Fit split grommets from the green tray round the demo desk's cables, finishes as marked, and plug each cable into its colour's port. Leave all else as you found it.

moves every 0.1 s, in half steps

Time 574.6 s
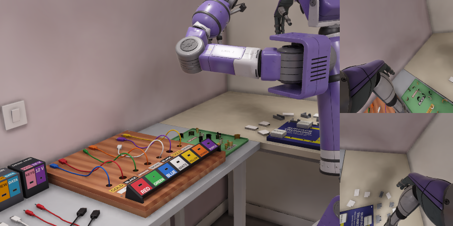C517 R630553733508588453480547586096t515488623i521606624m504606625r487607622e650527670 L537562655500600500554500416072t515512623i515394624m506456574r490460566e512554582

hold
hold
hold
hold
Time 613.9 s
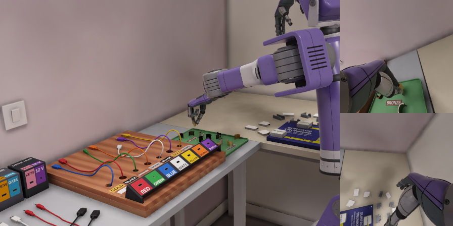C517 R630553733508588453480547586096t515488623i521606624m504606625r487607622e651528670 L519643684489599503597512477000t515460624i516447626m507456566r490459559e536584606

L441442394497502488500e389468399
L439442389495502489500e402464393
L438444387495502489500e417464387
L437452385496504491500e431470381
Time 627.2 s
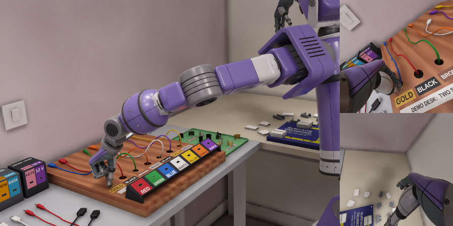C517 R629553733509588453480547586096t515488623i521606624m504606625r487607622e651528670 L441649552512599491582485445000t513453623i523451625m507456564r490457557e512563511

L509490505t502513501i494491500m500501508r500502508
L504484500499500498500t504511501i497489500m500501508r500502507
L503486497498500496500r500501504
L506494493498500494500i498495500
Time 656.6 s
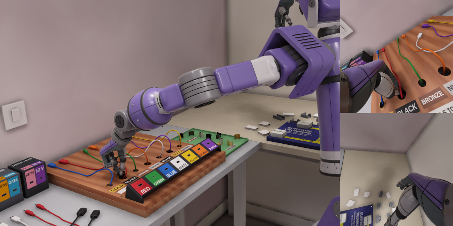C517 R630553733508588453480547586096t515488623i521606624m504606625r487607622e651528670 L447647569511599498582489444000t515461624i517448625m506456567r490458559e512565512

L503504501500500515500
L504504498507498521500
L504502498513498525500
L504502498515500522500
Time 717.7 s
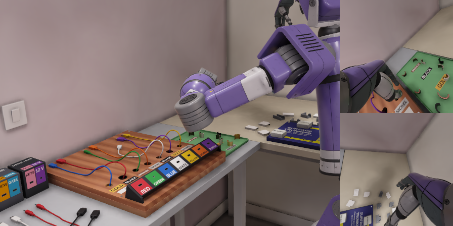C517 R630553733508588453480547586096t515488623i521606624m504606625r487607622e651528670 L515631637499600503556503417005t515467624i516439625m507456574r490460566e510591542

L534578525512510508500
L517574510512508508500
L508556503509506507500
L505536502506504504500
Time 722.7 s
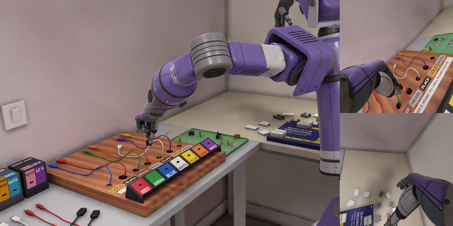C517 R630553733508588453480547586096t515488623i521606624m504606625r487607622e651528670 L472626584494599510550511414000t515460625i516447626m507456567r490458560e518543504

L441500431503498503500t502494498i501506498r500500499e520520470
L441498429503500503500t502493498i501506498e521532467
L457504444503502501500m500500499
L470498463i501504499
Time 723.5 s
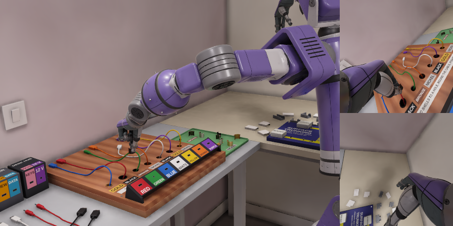C517 R630553733508588453480547586096t515488623i521606624m504606625r487607622e651528670 L459626569493599513550515415000t516462625i517449625m507456567r490458559e522549497

hold
hold
L502504506
L505510511502500499500
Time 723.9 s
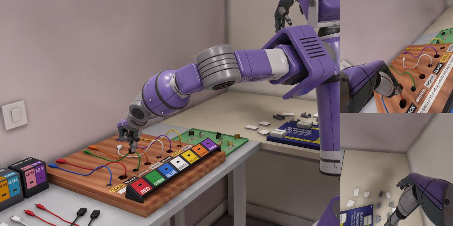C517 R630553733508588453480547586096t515488623i521606624m504606625r487607622e651528670 L460627570492599513550515415000t516461625i516448626m507456567r490458560e522549497

L506518519504498500500
L509524527505496502500
L510534530506496504500
L510544530506496504500
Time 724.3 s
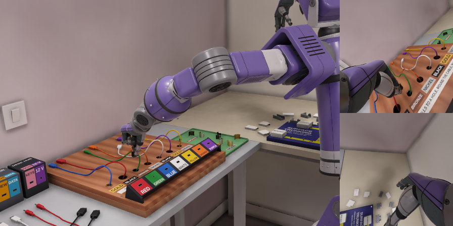C517 R630553733508588453480547586096t515488623i521606624m504606625r487607622e651528670 L461633576490598517552520417000t516461625i516448626m507456567r490458560e520551500

L506554519
L500554506
L498548501496500502500
L496534502490500502500
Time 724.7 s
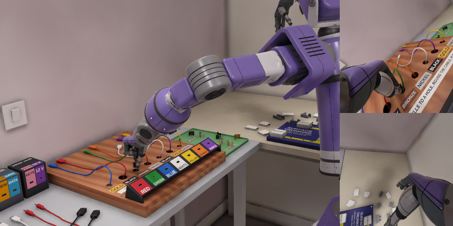C517 R630553733508588453480547586096t515488623i521606624m504606625r487607622e651528670 L462644577489598516552519417000t516461625i516448626m507456567r490458560e517557504

L498520501486500502500
Re502500499 L496510502487500501500e489488520
Re501500497 L496502502492498501500e492490512
L498500501496498502500
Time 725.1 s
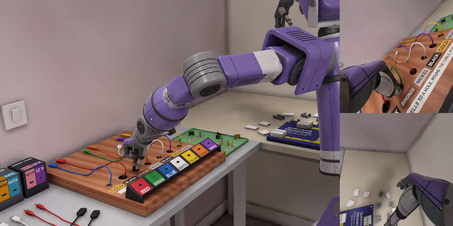C517 R630553733509588453480547586096t515488623i521606624m504606625r487607622e651528670 L461646578489599509552513416000t516461625i516448626m507456567r490458560e514555508

Lt500493498m500500501
hold
hold
hold
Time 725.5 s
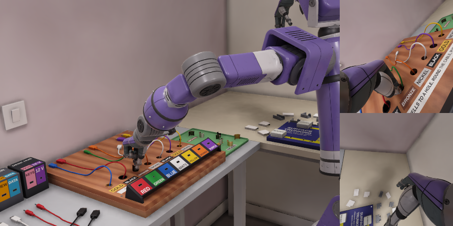C517 R630553733508588453480547586096t515488623i521606624m504606625r487607622e651528670 L461646578488599509552513416000t515461625i516448626m507456568r490458560e514555508

hold
Re501500502 Le502506495
hold
Le507510495
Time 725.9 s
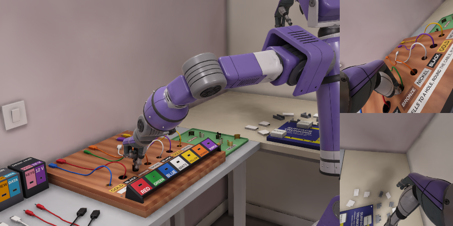C517 R630553733508588453480547586096t515488623i521606624m504606625r487607622e651528670 L461646578488599508552514416000t515461625i516448626m507456568r490458560e514556507

hold
Re499500498 L500500500e504508494
L501504497499500498500e500508496
L499502498501502493500e499508498
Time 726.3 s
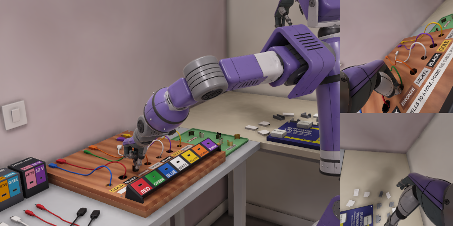C517 R630553733508588453480547586096t515488623i521606624m504606625r487607622e651528670 L461646578489599508552513416000t515461625i516448626m507456568r490458560e515557506

L499502498502504490500
L499500503504504494500
L501502502
L501502502
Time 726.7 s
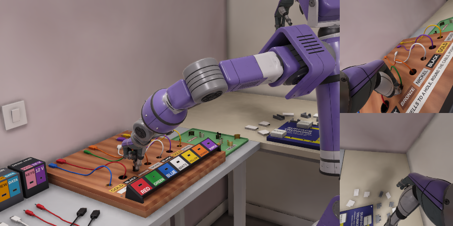C517 R630553733508588453480547586096t515488623i521606624m504606625r487607622e651528670 L461646578493599510551513415000t515461625i516448626m507456568r490458560e515559506

L501502502499500503500
L501502502498500505500
L501502502497500508500
L503500503499500507500
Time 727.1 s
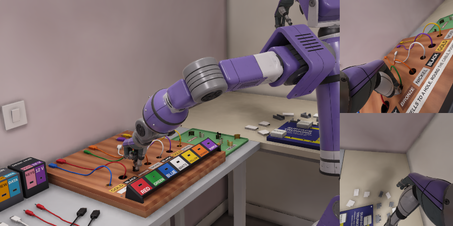C517 R630553733508588453480547586096t515488623i521606624m504606625r487607622e651528670 L461647578489599509551513415000t515461625i516448626m507456568r490458560e515558507

L505500502502500506500
L503502501504500505500
L502504499503500503500
L501504497504500500500
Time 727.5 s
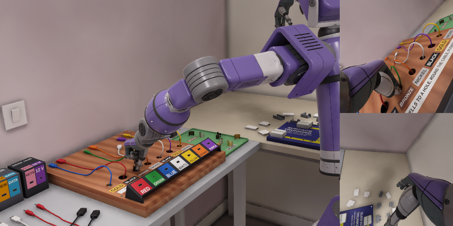C517 R630553733508588453480547586096t515488623i521606624m504606625r487607622e651528670 L461647578486598512550517415000t515461625i516448626m507456568r490458560e515558506

L498504496506500498500
Re500496500 L495504498502500490500i501506498e501514497
L493504499499500481500
L495504504493502477500
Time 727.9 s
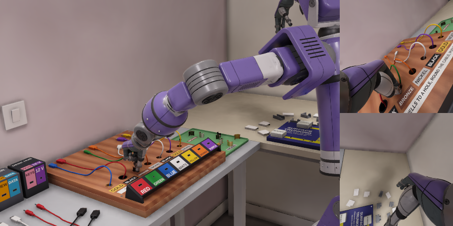C517 R630553733509588453480548586096t515488623i521606624m504606625r487607622e651528670 L461648578495599512552513416000t515461625i517449626m507456568r490458560e515560506

L495502504485502478500
L496504502475500480500t501491498i501506498
L497504503470498484500
L497506503467498488500
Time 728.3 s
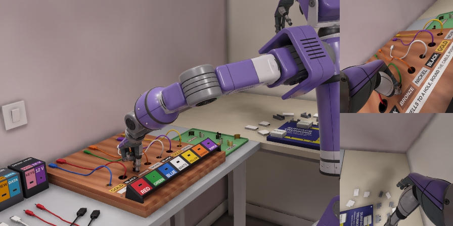C517 R630553733508588453480547586096t515488623i521606624m504606625r487607622e651528670 L461648578508599493553490416000t515462625i517449625m507456568r490458560e512563511

L499506503467500488500
L498506501477500492500
hold
Lt501488497i501507498
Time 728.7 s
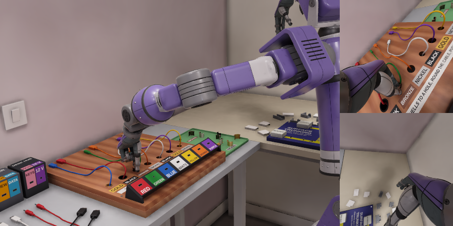C517 R630553733508588453480547586096t515488623i521606624m504606625r487607622e651528670 L460648579513597480552477418000t514463626i517449625m507456568r490458560e510566516

Lm500500499
Li501508498
L500500500r500500499
Lm500500499
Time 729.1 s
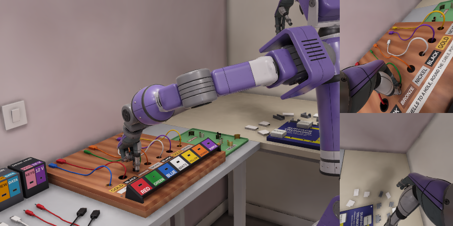C517 R630553733508588453480547586096t515488623i521606624m504606625r487607622e651528670 L460648579513597480552476418000t514462626i517449626m507456567r490458559e510566516

hold
hold
hold
Lt501490497i501506498m500500501r500500501
Lt501497498i500499499m500500504r500501504
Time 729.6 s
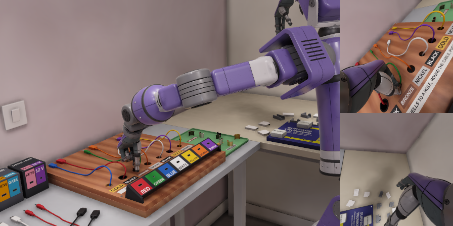C517 R630553733508588453480547586096t515488623i521606624m504606625r487607622e651528670 L460648579513597480552477418000t514462626i517449625m507456567r490458560e510566516

Lt501504498i499492500m500500506r500501505
Lt501505499i498487501m500500506r500501505
Lt501505499i498486500
Lt501503500i499490500r500500502
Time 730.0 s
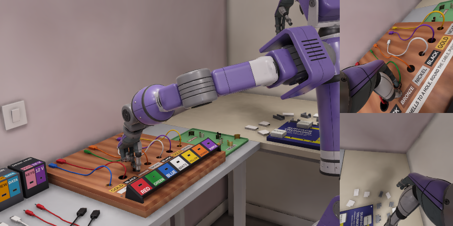C517 R630553733508588453480547586096t515488623i521606624m504606625r487607622e651528670 L461648578513597480552476418004t515467624i516441625m507456574r490460565e510566516

L498502501t500501500i499492500
hold
L500502500t500499500
L503504497i499493502
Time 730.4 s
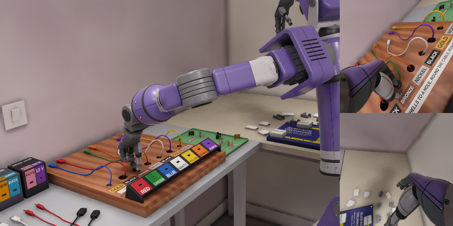C517 R630553733508588453480547586096t515488623i521606624m504606625r487607622e651528670 L461648578513597480552477418005t515467624i516440624m507456574r490459566e510566516

L505502496i499493502
L505500496
L503498497i499495502
L502496499
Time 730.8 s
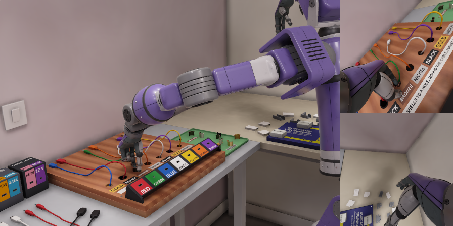C517 R630553733508588453480547586096t515488623i521606624m504606625r487607622e651528670 L461648577513597480552477418006t515467624i515435626m507456574r490459566e511565515

L500488500i499498501
L500480500
L500478496i500503500
L502480490i501505499
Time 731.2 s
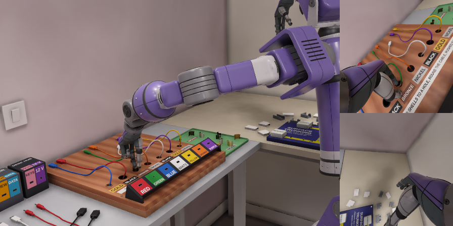C517 R630553733508588453480547586096t515488623i521606624m504606625r487607622e651528670 L462644576513597480552477418006t515467624i515436626m507456574r490459566e511564513

L505486487
L504494488
hold
L501500497
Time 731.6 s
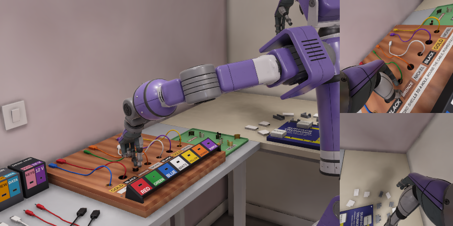C517 R630553733508588453480547586096t515488623i521606624m504606625r487607622e651528670 L462642574513597480552477418005t515467624i516439625m507456574r490459566e512562511

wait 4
L501502502
hold
hold
L498500501
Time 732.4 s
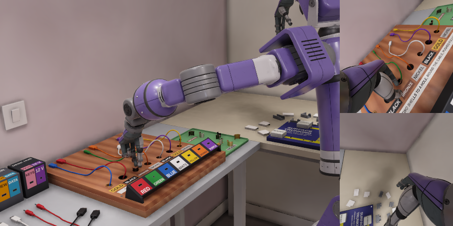C517 R630553733508588453480547586096t515488623i521606624m504606625r487607622e651528670 L462643574513597480552477418005t515467624i516439625m507456574r490459566e512562511

hold
hold
L501500502500504500500t500497500i500504500
L499502503503510501500t500496500i501505500
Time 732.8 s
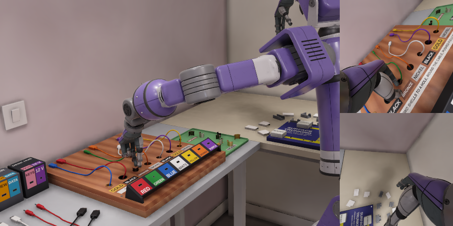C517 R630553733508588453480547586096t515488623i521606624m504606625r487607622e651528670 L462643575512597480550477417002t515466624i516441626m507456574r490459566e512562511

L496502506503518503500t500496500i501505500
L495504509505524502500t500496500i501505500
L496504510508530503500t499496500i500505500
L496506510508534503500t499496500i500505500
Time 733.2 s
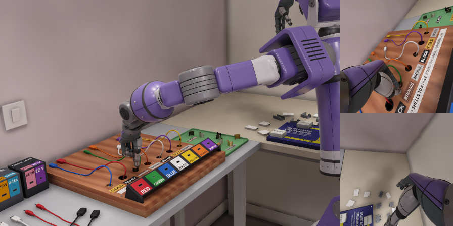C517 R630553733508588453480547586096t515488623i521606624m504606625r487607622e651528670 L461643577506598483533482408000t515461624i516447626m507456574r490459566e511563513

L496508510505528502500t500495500
L497510508505518502500t501495498i501506498
L499508503503510501500t501494498i501506498m500500497r500500497
L499508498t501495499i501504499
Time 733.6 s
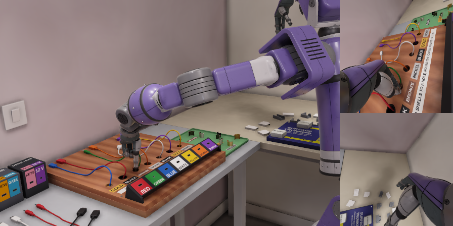C517 R630553733508588453480547586096t515488623i521606624m504606625r487607622e651528670 L460645578503599485522485404000t515461625i517450625m507456572r490459564e511565515

L500508500t500496499i500501500m500500498r500500499
L500510500i500499500m500500501
L500512500t500494498i500502499
L501512497m499500500
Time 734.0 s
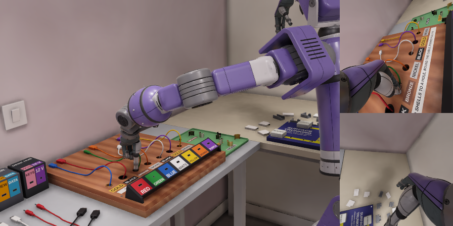C517 R630553733508588453480547586096t515488623i521606624m504606625r487607622e651528670 L460647578503599485522485404000t514461625i517450625m507456573r490459564e510566515

L501512497t501497499i500499500
L501510497m500500501r500500501
L499508498t501495499i500499500
L499506498t501493499i500501500
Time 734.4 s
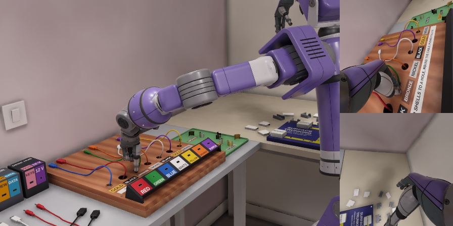C517 R630553733508588453480547586096t515488623i521606624m504606625r487607622e651528670 L460649578503599485522485404000t515462625i517450625m506456573r490459565e510566516

Lt501494499i499500500
Lt500494499i500501500r500500501
Lt501487496i502509497m500500498r500500499
Lt501489496i501508497m500500497r500500497
Lt501494498i501504499
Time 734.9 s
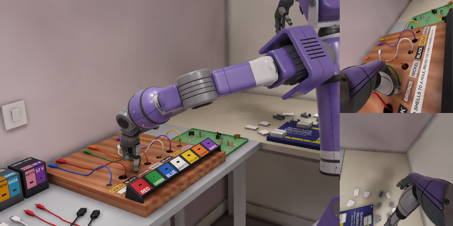C517 R630553733508588453480547586096t515488623i521606624m504606625r487607622e651528670 L460649578503599485522485404000t514460625i517450625m506456571r490459563e510566516

L500502500t501497499i500501500r500500499
L501498497t501503499i499494500m500500502r500500502
L501492497t501507499i499490500m500500504r500500503
L499486498i499491500
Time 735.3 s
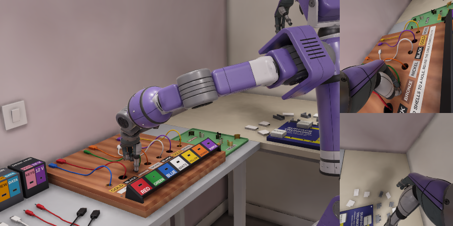C517 R630553733508588453480547586096t515488623i521606624m504606625r487607622e651528670 L460648577503599485522484404000t515464624i516443625m506456574r490459565e510566515

L500486496497500499500
L501492493493500499500
L501500491493500499500
L501504493495500498500
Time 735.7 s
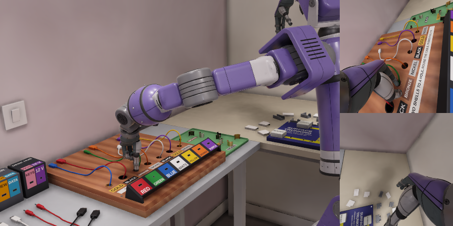C517 R630553733508588453480547586096t515488623i521606624m504606625r487607622e651528670 L461646576504598481522480404004t515467624i516439626m506456575r490459566e510565515

L502510495
L502514499498500501500
L500514500
L501518497
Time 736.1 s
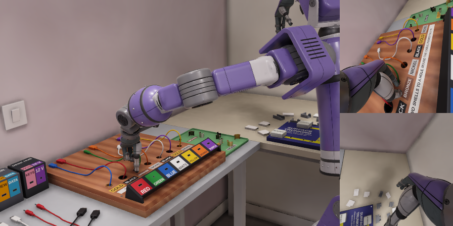C517 R630553733508588453480547586096t515488623i521606624m504606625r487607622e651528670 L461648576504598481522480405003t515467624i516442625m506456574r490459566e510566515

L500522496
L501524493i499495501
L502526490
L502526490i499492502
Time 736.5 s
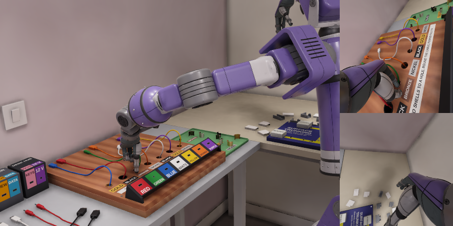C517 R630553733508588453480547586096t515488623i521606624m504606625r487607622e651528670 L460648577503598481522481404001t515467624i517445623m506456575r490459566e510566516

Li498490503
Li498488504
Li498487504
Li498486504
Li497485504
L502518488i497484504
L502506488i497483504
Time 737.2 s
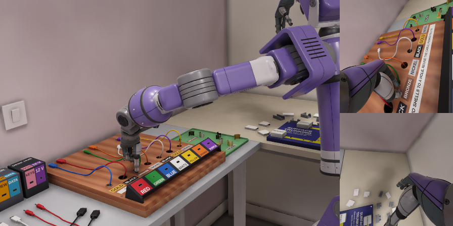C517 R630553733508588453480547586096t515488623i521606624m504606625r487607622e651528670 L461648576504598481522481404003t515467624i516443624m506456575r490459566e510566516

L502482490i497483504
L501454497i498484503
L505414513502498499500i500501500
L515394531i502510498
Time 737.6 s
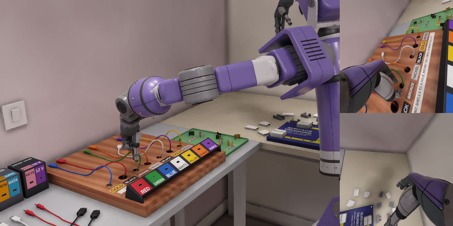C517 R629552733508588453480547586096t515488623i521606624m504606625r487607622e651528670 L462635577504598481523480405009t515467624i514430627m506456575r490459566e511563512

L534426566504496500500i501511498
L548466599505494502500
L553490617504496500500
L557498622506496500500
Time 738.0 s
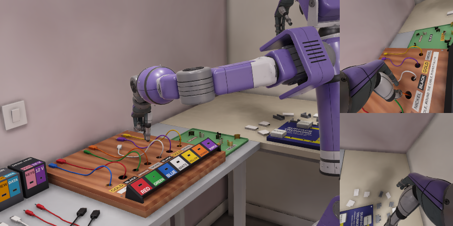C517 R630553733509588453480547586096t515488623i521606624m504606625r487607622e651528670 L472627599504599484526484405005t515467624i515439626m506456574r490459566e510564517

L557500617507496501500e477522559
L560500620505496502500e479522569
L556500615505494502500e482524577
L558506619507494501500e485528584
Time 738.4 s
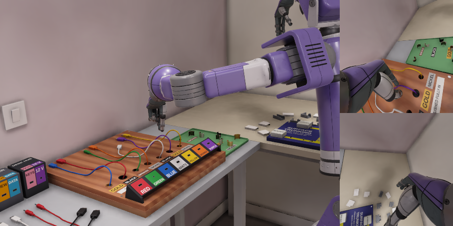C517 R630553733509588453480547586096t515488623i521606624m504606625r487607622e651528670 L485627624503599488530488405005t515467624i515439626m506456574r490459566e505569532

L557500622507496501500
L557502617505496502500
L555506613505496502500
L551516607505496502500
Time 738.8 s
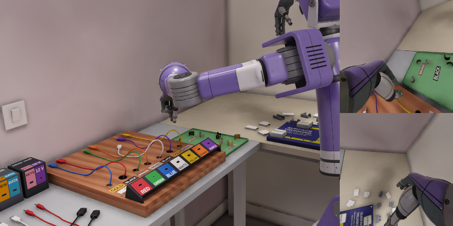C517 R630553733508588453480547586096t515488623i521606624m504606625r487607622e651527670 L497628649503600492532492406005t515467624i515439626m506456574r490459566e505575552

L544528592
L541536585503498501500e520520580
L535542574
L533544571503500501500
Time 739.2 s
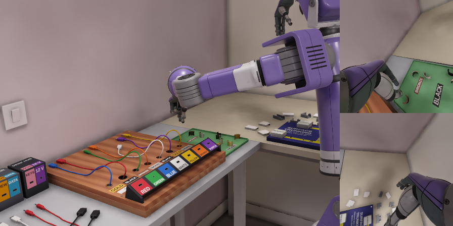C517 R630553733508588453480547586096t515488623i521606624m504606625r487607622e651527670 L505636667502600494534493406005t515467624i515439626m506456574r490459566e509580571

L532546567
L531546565
L530542561503498501500
L527536554
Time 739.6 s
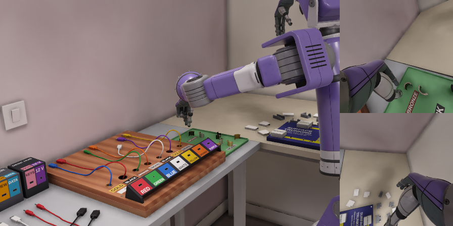C517 R630553733508588453480547586096t515488623i521606624m504606625r487607622e651528670 L512645681502600495534494406005t515467624i515439626m506456574r490459566e517585585

L519526540
L512518523
L504508509
hold
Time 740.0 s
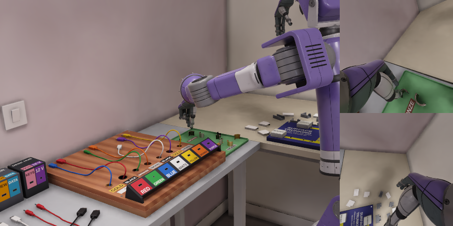C517 R630553733508588453480547586096t515488623i521606624m504606625r487607622e651528670 L514648686502600495534495406005t515467624i515439626m506456574r490459566e522587591

hold
hold
L500504500
L500510500
L500518500
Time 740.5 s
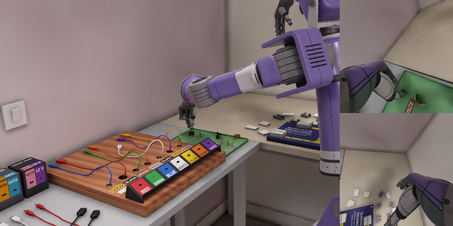C517 R630553733508588453480547586096t515488623i521606624m504606625r487607622e651528670 L514650686502600495534495406005t515467624i515439626m506456574r490459566e523588591

L499524498
L499524498
L500522500
L500516500
